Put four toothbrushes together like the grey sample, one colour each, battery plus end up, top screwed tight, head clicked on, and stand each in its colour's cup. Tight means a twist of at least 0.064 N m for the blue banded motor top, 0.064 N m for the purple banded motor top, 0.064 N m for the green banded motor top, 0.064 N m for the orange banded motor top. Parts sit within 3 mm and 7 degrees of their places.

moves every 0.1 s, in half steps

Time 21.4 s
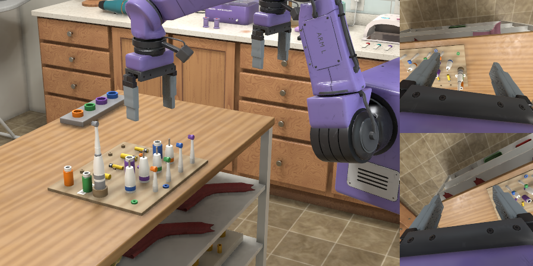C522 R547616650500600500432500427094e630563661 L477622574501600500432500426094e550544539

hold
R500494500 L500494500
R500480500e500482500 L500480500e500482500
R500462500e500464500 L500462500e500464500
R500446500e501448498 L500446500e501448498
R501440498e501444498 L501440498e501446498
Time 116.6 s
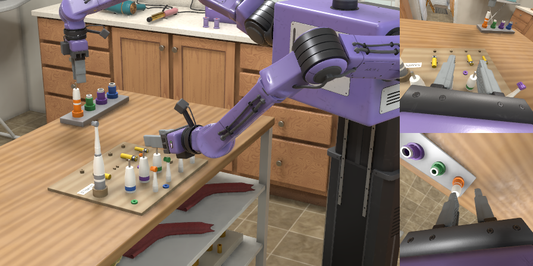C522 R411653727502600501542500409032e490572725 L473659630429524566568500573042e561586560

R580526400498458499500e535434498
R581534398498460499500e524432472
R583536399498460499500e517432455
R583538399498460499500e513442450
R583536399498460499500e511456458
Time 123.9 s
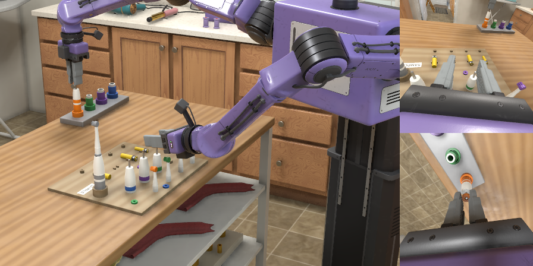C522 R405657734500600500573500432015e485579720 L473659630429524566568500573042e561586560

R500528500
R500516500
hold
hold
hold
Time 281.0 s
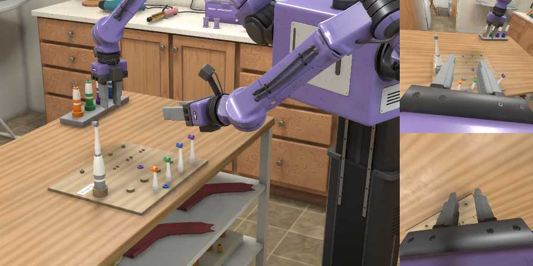C522 R439662695499600501574500567032e498549709 L487629598429524566568500573042e587560544

R557530379498444499500
R557528379498444499500
R558528381500444500500
R558528381500444500500 L500500500
R558530381498442499500
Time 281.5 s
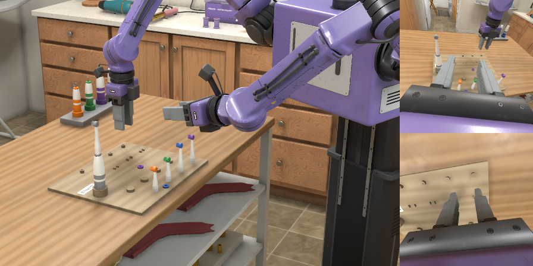C522 R451669669500600501540499592032e496549699 L487629598429524566568500573042e587560544

R555532382498444499500
R553534390498446499500
R547534403498452499500
R535534426498462499500
R521530452500474500500
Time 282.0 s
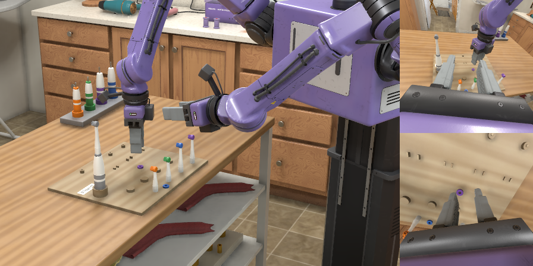C522 R462676647500600501503499600032e492553685 L487629597429524566568500573042e587560544

R510522476499486502500
hold
R501504498497498501500
R500500500
hold
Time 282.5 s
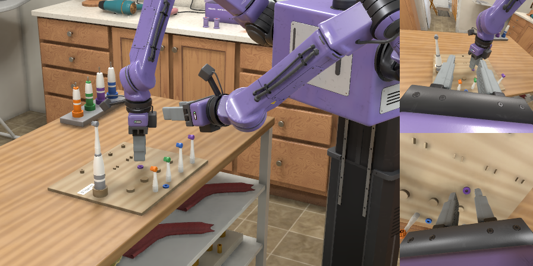C522 R463679644500600500496500600032e491555683 L487629597429524566568500573042e587560544

R500502500
R500516500
R502532501
R502540501
R502538501
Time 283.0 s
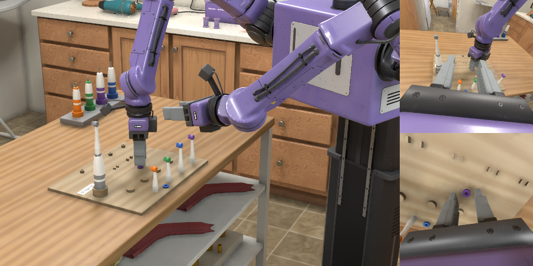C522 R463682644500600500496500600032e489557681 L487629597429524566568500573042e587560544

R500524500
R500512500500500500500
hold
R500500500500500500487
hold
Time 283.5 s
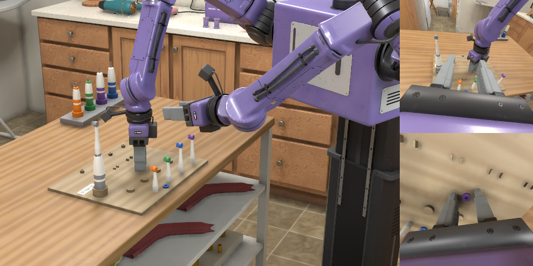C522 R463686644500600500496500600031e488559679 L487629597429524566568500573042e587560544

hold
hold
R500500500500500500491
hold
hold
hold
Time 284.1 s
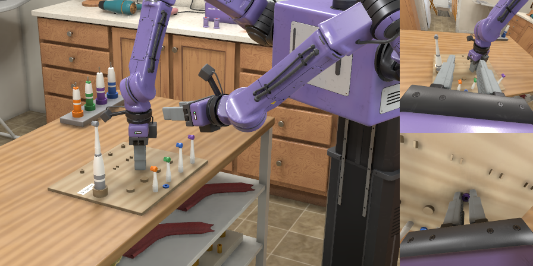C522 R463686644500600500496500600015e488559679 L487629597429524566568500573042e587560544

R501480503500504500494
R497462510500508500500
R488442536500520500500
R476438567500530500500
R467444598500540500500
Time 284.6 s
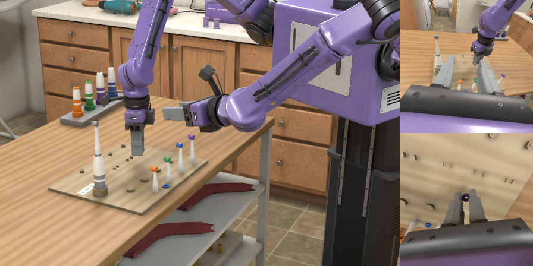C522 R460677651499600499509501600015e491554686 L487629597429524566568500573042e587560544

R459454616501546498500
R456462626501548498500
R454466630501548498500
R453468631503546499500
R455468632503546499500
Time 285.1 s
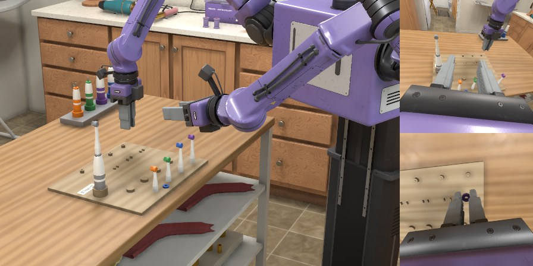C522 R451669677500600499542501591015e496549704 L487629597429524566568500573042e587560544

R453468631502546501500
R453468631502548501500e521496545
R452468633502548501500e515494524
R454468634503548499500e506494501
R453468631502546501500e498496490
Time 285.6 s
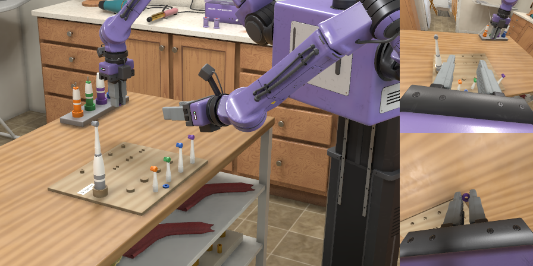C522 R442663702500600499568500573015e501548713 L487629598429524566568500573042e587560544

R453466629502546501500e490504488
R453466629500546500500e486512497
R453466631500546500500e483524511
R453468631500546500500e482532526
R453468631502546501500
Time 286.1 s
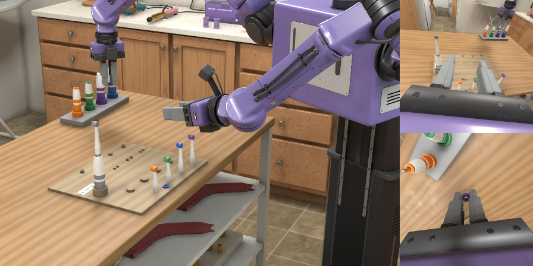C522 R431655733500600499590500543015e498551714 L487629597429524566568500573042e587560544

R454468630502546501500
R455470628502546501500
R458472623502544501500
R462474611502540501500
R469478590502532501500
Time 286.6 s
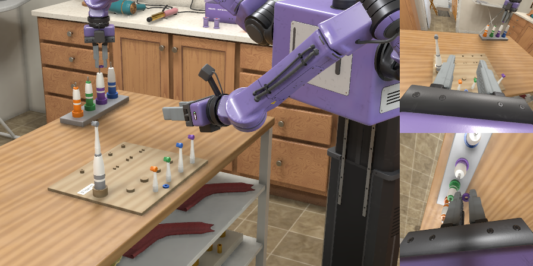C522 R422649759500600500599500512015e493564723 L487629598429524566568500573042e587560544

R477484565500522500500
R486490535500514500500
hold
R499498502
hold
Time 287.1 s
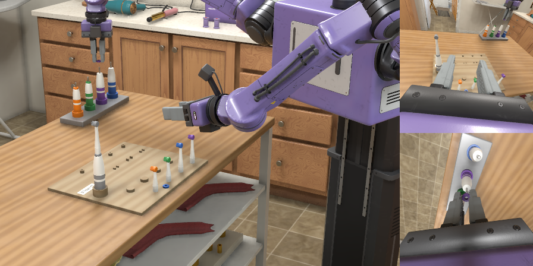C522 R419647765500600500600500503015e491572726 L487629597429524566568500573042e587560544

hold
R500514500
R501528498
R501540498
R501542498
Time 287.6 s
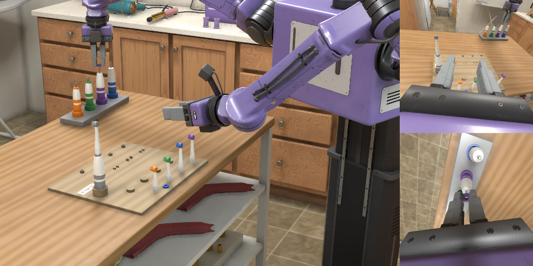C522 R419652765500600500600500503015e490573726 L487629598429524566568500573042e587560544

R500538500
R502530501
hold
hold
hold
R500500500
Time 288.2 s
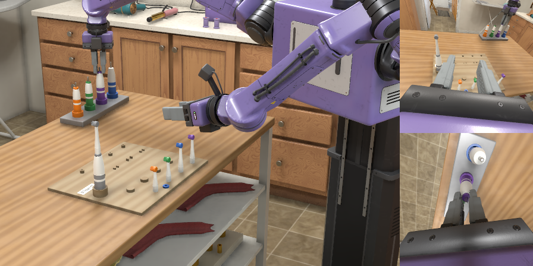C522 R420656765500600500600500503015e490575727 L487629597429524566568500573042e587560544

hold
hold
R500500500500500500514 L512490490
R500496500500500500513 L526478477e530476500
R501482498 L542460459
R502466496500498500500 L553452451
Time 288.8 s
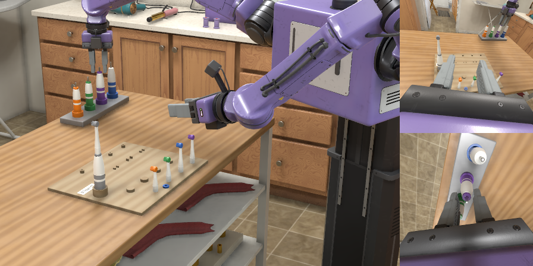C522 R419655765500600500600500503028e490575727 L491625593429524566568500573042e591557544

R507460486500494500500 L549454454
R514466469502486501504 L542464463
R525480439502472501500 L525478479
R536490410500460500500
R545498388500450500500e528410442
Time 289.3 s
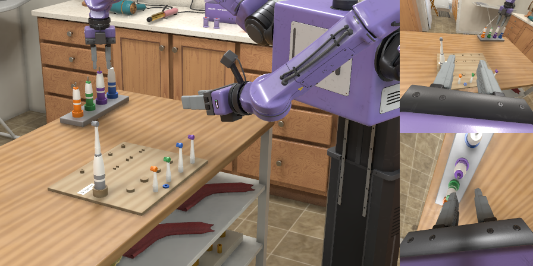C522 R423650756499600500599500517032e494564723 L498619587429524566568500573042e601552543

R552502376500444500500e527416435
R556506371501442498500e533426445
R557508367499440497500
R557510367498440499500
R554510368498440499500
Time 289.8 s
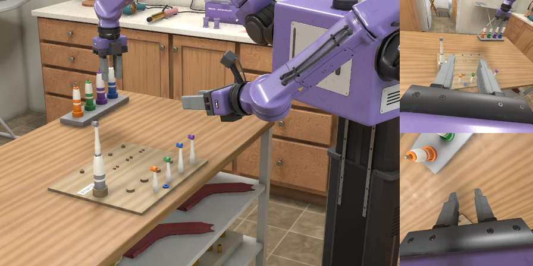C522 R435652727499600500580500560032e501548712 L498619587429524566568500573042e601552543

R554510368498440499500 L500500500
R555508366500440500500
R555510366500440500500
R555508366500440500500
R554510368499440497500
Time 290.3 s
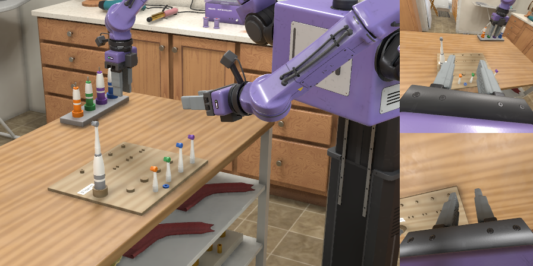C522 R447654698499600501547500588032e507540705 L498619587429524566568500573042e601552543

R556510369499442497500e510484460
R556510369498442499500e507488456
R554510368498442499500
R554508368498440499500
R554510368498440499500
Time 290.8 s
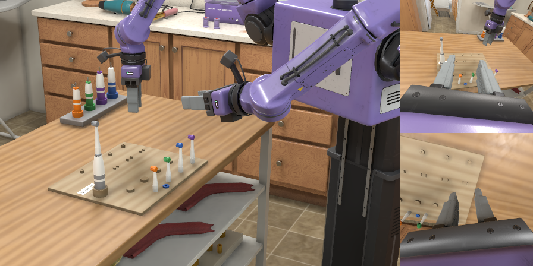C522 R457656673500600501509499600032e509538695 L498619587429524566568500573042e601552543

R554508368498440499500
R554510368498442499500
R555510366498442499500
R555510366498442499500e492510437
R555510366498440499500
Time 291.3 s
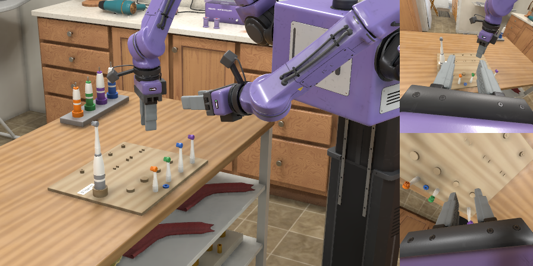C522 R470658642500600501462499592032e507539684 L498619587429524566568500573042e601552543

R554514368498442499500
R551532373498444499500
R545552384498448499500
R535576408498460499500
R526590434497472501500
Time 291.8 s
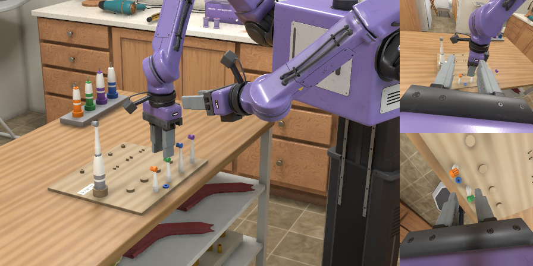C522 R480668618500600501430499572032e504546667 L498619587429524566568500573042e601552543

R513584462497484501500
R505566482
R501538494
hold
hold
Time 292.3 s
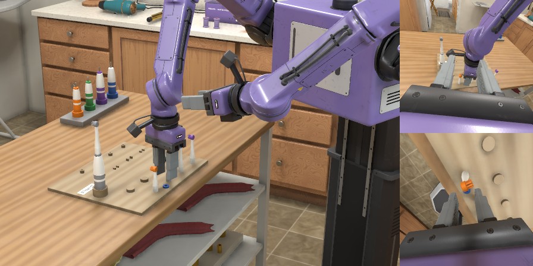C522 R482678615500600500427500568032e500554658 L498619587429524566568500573042e601552543

hold
R500518500
R498534499
R499544502e493528474
R499540502
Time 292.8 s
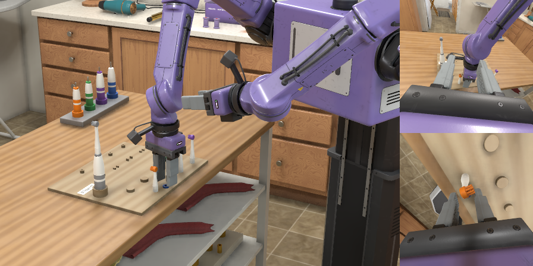C522 R482684615500600500427500568032e499557656 L498619587429524566568500573042e601552543

R500526500
R500512500
hold
R500500500500500500487
hold
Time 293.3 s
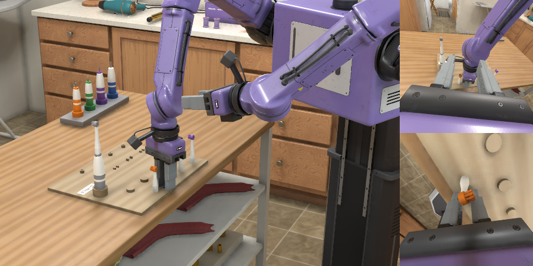C522 R481686615500600500427500568019e499559654 L498619587429524566568500573042e601552543

R500500500
hold
R502498501500500500491
hold
R500500500
hold
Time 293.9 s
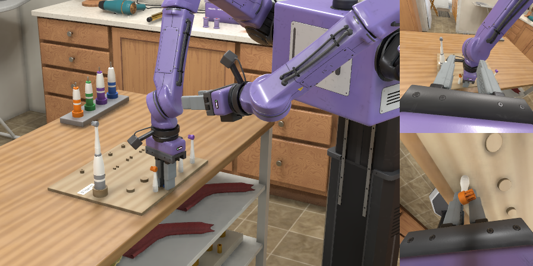C522 R482686615500600500427500568015e499559654 L498619587429524566568500573042e601552543

R500500500500500500494
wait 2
R500482500
R500460500
R498426504500502500500
R497402510500504500500
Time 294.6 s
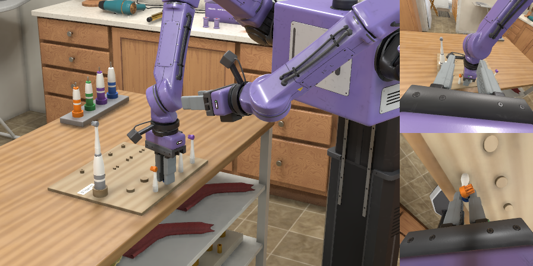C522 R481682615500600500427500568015e500555657 L498619587429524566568500573042e601552543

R491388529500512500500
R485388551501520498500
R473408581501532498500e533438587
R466432604501542498500
R461460622501550498500
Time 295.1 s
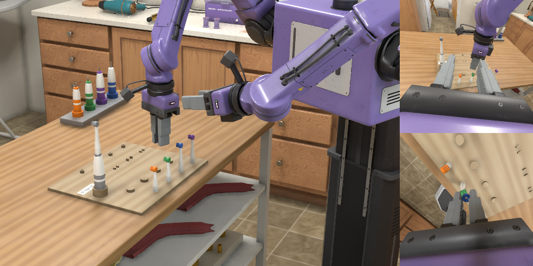C522 R477659627500600499439500579015e506541674 L498619587429524566568500573042e601552543

R459476630501554498500
R457488633503554499500
R456490635502554501500
R456492635502554501500
R456492635502556501500e515490553
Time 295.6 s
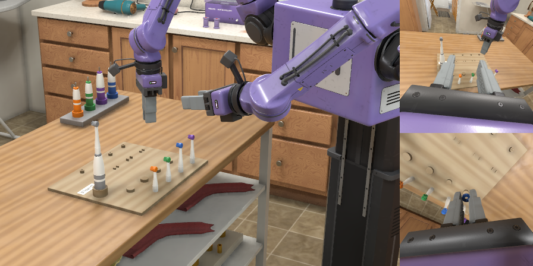C522 R468655654500600499474501597015e510537691 L498619587429524566568500573042e601552543

R456492635503556499500e513494548
R456492635503554499500e512496542
R456492635502554501500
R456492635502554501500
R456492635502556501500
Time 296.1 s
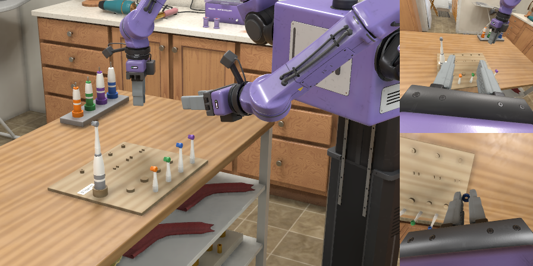C522 R459654682500600499514501599015e512536702 L498619587429524566568500573042e601552543

R456492635503556499500e496508520
R457492638503556499500e487508502
R455492637503554499500e482510495
R456490635502554501500e474516498
R456490635502554501500e469522504
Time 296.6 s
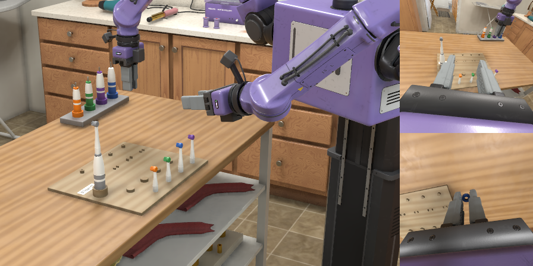C522 R450652711500600499552500585015e510539705 L498619587429524566568500573042e601552543

R456490635502554501500e467528512
R456490635502554501500e459534513
R457490633502554501500e458540521
R457490633502554501500e457546530
R458492632502554501500e460552542
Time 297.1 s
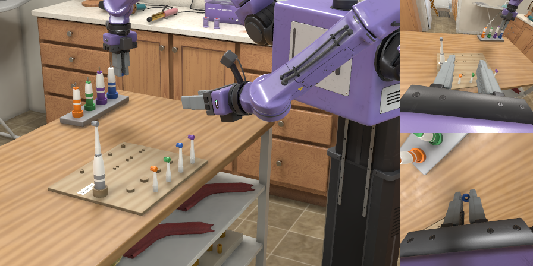C522 R440650739500600500581500558015e502546709 L498619587429524566568500573042e601552543

R458492632502554501500e462560550
R458492632502554501500e464570556
R458492632502554501500e466580561
R459492625502550501500e471588564
R463492614500546500500e476596562
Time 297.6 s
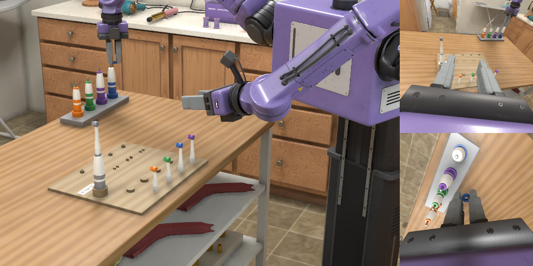C522 R431648767500600500597500522015e494561721 L498619587429524566568500573042e601552543

R471494589502536501500
R480496564502526501500
R489498535502514501500
R496498516
hold
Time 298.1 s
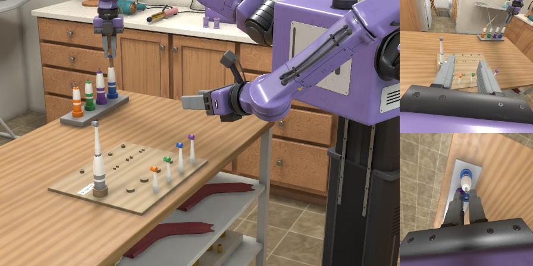C522 R427647780500600500600500504015e491575729 L498619587429524566568500573042e601552543

hold
hold
R500516500
R500530500
R500542500
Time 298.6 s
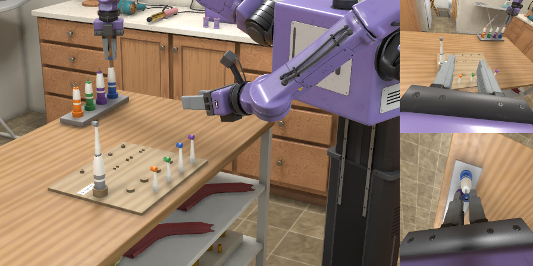C522 R427650780500600500600500504015e491576729 L498619587429524566568500573042e601552543

R500542500
R500536500
R500528500499502502500
hold
R500508500
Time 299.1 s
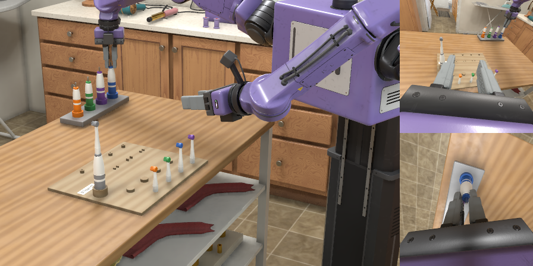C522 R427656780500600500600500503015e491579730 L498619587429524566568500573042e601552543

hold
R501500498
hold
hold
R500500500500500500515
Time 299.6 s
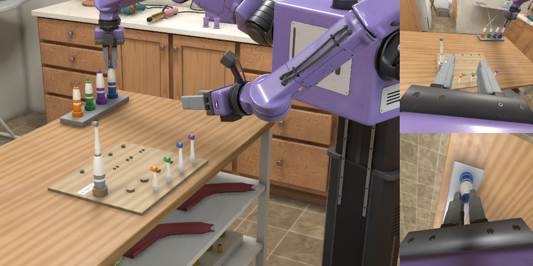C522 R427657780500600500600500503015e491579730 L498619587429524566568500573042e601552543

R500500500500500500513
hold
hold
R500496500
R500482500
R501468498500498500500
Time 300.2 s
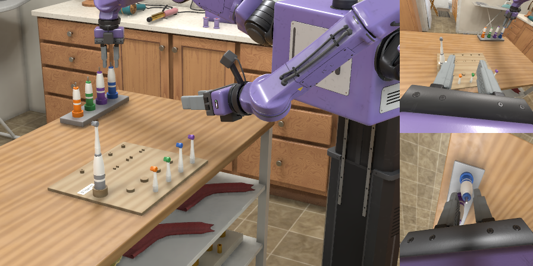C522 R427656780500600500600500503028e491579730 L498619587429524566568500573042e601552543

R504462488500496500500
R510468473500494500504
R515478445500488500500
R523490417500484500500
R530500391501480498500
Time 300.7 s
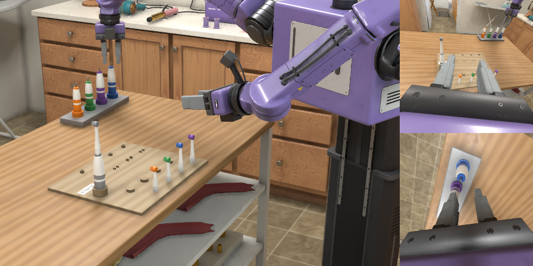C522 R429650770499600500599501511032e492567725 L498619587429524566568500573042e601552543

R537506379501478498500
R539510371500478500500e520424424
R538512368500476500500
R538512368498476499503
R536512367498476499500
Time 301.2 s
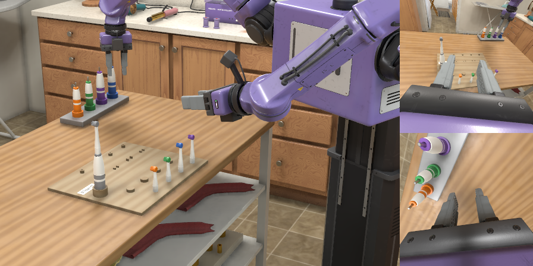C522 R437653743499600501596500527035e496551709 L498619587429524566568500573042e601552543

R538512368498478499495
R536514367498478499500
R536514367499476497500e521468434
R536514367498476499500e519474433
R538514368500476500500e521476434
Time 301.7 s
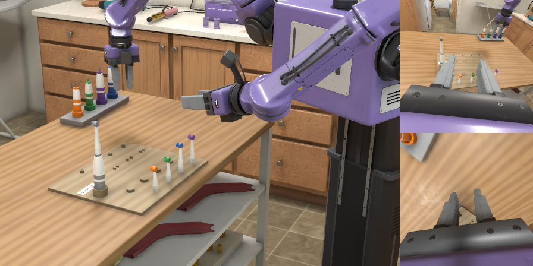C522 R445656715500600500590500544030e501543695 L498619587429524566568500573042e601552543

R538514368500478500500e523480440
R538514368498476499500e522484441
R538514368498476499500e522488441
R538514368498476499500
R536512367498478499500
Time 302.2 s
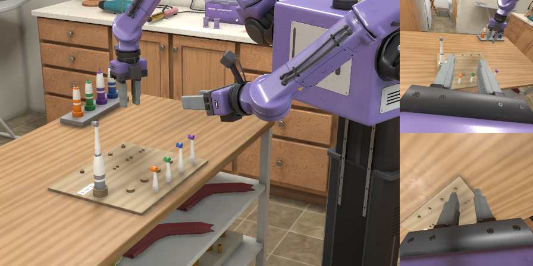C522 R453659687500600500581500559030e506539682 L498619587429524566568500573042e601552543

R536512367498478499500
R535512369498478499500
R538514368500476500500
R538514368500476500500e521508434
R536514367498476499500e524512433
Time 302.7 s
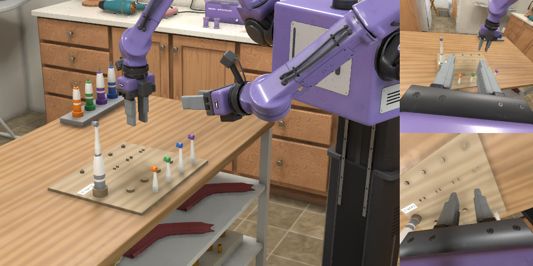C522 R460661662500600501571500570030e511540669 L498619587429524566568500573042e601552543

R536512367498478499500e523514435
R536512367498478499500e521518439
R536512367498478499500e522518441
R536514367498476499500e522524441
R537514370498476499500e522526441
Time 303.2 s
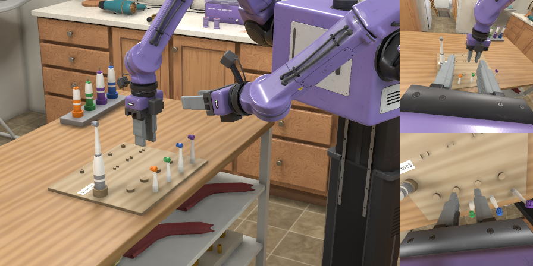C522 R468664634500600501558499581030e516544655 L498619587429524566568500573042e601552543

R535512378498478499500
R531510390498480499500
R524508411497486501500e501520476
R517506437497490501500e496514486
R510502464
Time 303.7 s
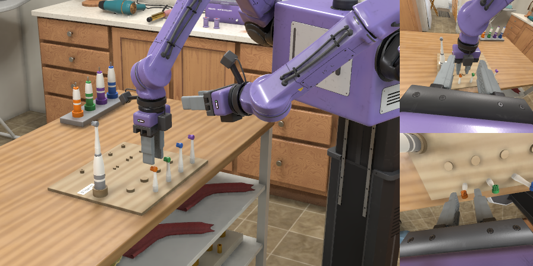C522 R474667611500600500546500589030e518549646 L498619587429524566568500573042e601552543

hold
R500500496500498500500
hold
hold
R499514502
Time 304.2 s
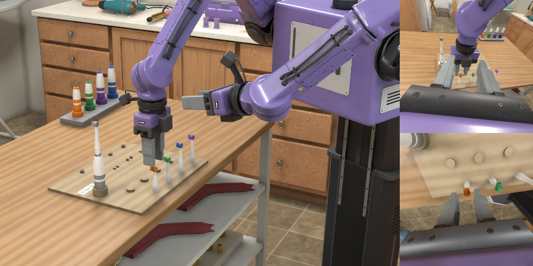C522 R475667610500600500545500589030e518549645 L498619587429524566568500573042e601552543

R499530502500498500500
R499554502
R497572501
R498578499
R500572500
